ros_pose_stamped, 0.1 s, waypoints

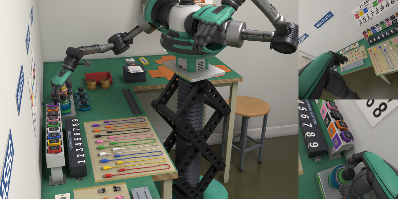R 571 -179 902, -1 -1 -100, 91 41 -1, 51, tips 14 14 124, 24 81 125, 6 80 125, -10 41 63, -21 39 57. L 235 476 1279, 0 0 -100, -100 0 0, 96, tips 15 12 123, 21 -106 124, 4 -106 125, -13 -107 122, -28 -104 102. Base. Camera 1032 1515 1634, -44 -81 -39, -88 48 0
right_pose: {position: {x: 0.5712, y: -0.1785, z: 0.9021}, orientation: {x: -0.544, y: -0.839, z: 0.005, w: 0.001}}
right_gripper: {position: 0.0511}
right_thumb: {thumb_x: 0.0144, thumb_y: 0.0144, thumb_z: 0.1242}
right_index: {index_x: 0.0236, index_y: 0.0809, index_z: 0.1253}
right_middle: {middle_x: 0.0059, middle_y: 0.0801, middle_z: 0.1250}
right_ring: {ring_x: -0.0099, ring_y: 0.0406, ring_z: 0.0629}
right_little: {little_x: -0.0210, little_y: 0.0390, little_z: 0.0565}
left_pose: {position: {x: 0.2353, y: 0.4755, z: 1.2793}, orientation: {x: 0.708, y: -0.707, z: 0.000, w: 0.001}}
left_gripper: {position: 0.0960}
left_thumb: {thumb_x: 0.0151, thumb_y: 0.0120, thumb_z: 0.1231}
left_index: {index_x: 0.0211, index_y: -0.1057, index_z: 0.1242}
left_middle: {middle_x: 0.0040, middle_y: -0.1062, middle_z: 0.1253}
left_ring: {ring_x: -0.0125, ring_y: -0.1069, ring_z: 0.1216}
left_little: {little_x: -0.0281, little_y: -0.1044, little_z: 0.1022}
base: {forward: 0.0000, left: 0.0000, turn_left: 0.000}

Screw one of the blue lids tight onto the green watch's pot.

right_pose: {position: {x: 0.5730, y: -0.1778, z: 0.9019}, orientation: {x: -0.733, y: -0.681, z: 0.004, w: -0.002}}
right_gripper: {position: 0.0363}
right_thumb: {thumb_x: 0.0172, thumb_y: 0.0428, thumb_z: 0.1183}
right_index: {index_x: 0.0224, index_y: 0.0659, index_z: 0.1234}
right_middle: {middle_x: 0.0059, middle_y: 0.0652, middle_z: 0.1213}
right_ring: {ring_x: -0.0099, ring_y: 0.0406, ring_z: 0.0606}
right_little: {little_x: -0.0205, little_y: 0.0395, little_z: 0.0546}
left_pose: {position: {x: 0.2357, y: 0.4761, z: 1.2788}, orientation: {x: 0.707, y: -0.707, z: 0.000, w: 0.000}}
base: {forward: 0.0000, left: 0.0001, turn_left: 0.000}
